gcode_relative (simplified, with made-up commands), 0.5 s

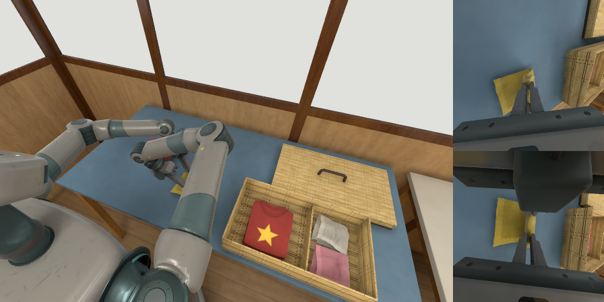R 502 16 846, 18 -52 -84, -5 -85 52, 9. L 574 17 846, -18 -52 -83, 5 -85 52, 8. Base. Camera 63 -366 1658, 64 26 -72, 38 -93 1

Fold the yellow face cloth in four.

T1 G91 G1 X0.3 Y13.6 Z-15.9 A-4.9 B-0.1 C-0.4 S4.7
T2 G91 G1 X-0.2 Y15.5 Z-16.5 A-5.3 B0.4 C0.5 S5.8
